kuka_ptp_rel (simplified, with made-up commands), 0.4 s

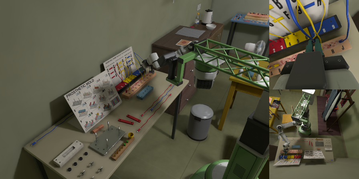R joints 49 103 -118 105 50 -41 78, 1000 -59 120, 65 4 -76, 7 -100 1, 11. Torso joints 362. Base. Camera -275 1103 1086, 63 -53 -57, -65 -76 -1

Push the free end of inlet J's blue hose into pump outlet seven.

PTP_REL {A1 -8.61, A2 -4.19, A3 -2.63, A4 -15.89, A5 6.12, A6 4.79, A7 -7.28}
GRIP(0.2)
SET_torso({t1 0.9})
SET_base({forward -0.1, left -0.1, turn_left -0.04})
